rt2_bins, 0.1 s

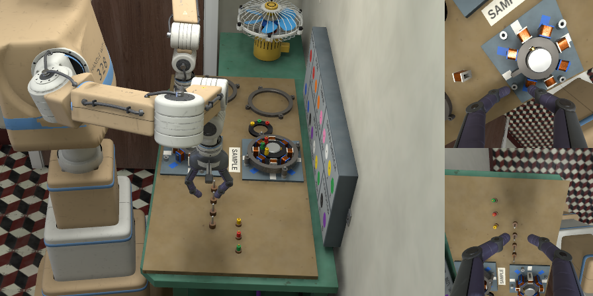R 342 -272 986, 0 0 -100, -99 14 0, 30, tips 0 -23 146, 0 23 146. L 314 95 910, 1 -1 -100, -62 -79 0, 29, tips 0 23 146, 0 -23 146. Base. Camera 220 -1295 2049, 11 74 -66, 99 -12 3

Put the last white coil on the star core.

0 128 128 128 128 128 128 195 128 128 128 128 128 128 135 135 129 128 128 155 195 128 128 128 128 128 128 128 128 128
